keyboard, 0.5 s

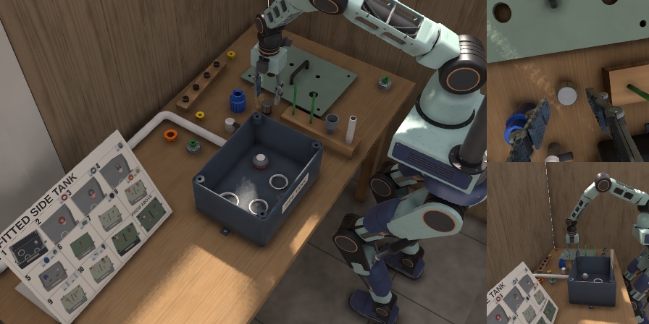R 68 1242 1290, 0 100 0, 87 0 -50, 59. Base. Camera 1324, -1 78 63, 100 1 0

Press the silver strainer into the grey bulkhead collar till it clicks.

> a1 f21 w1 x8
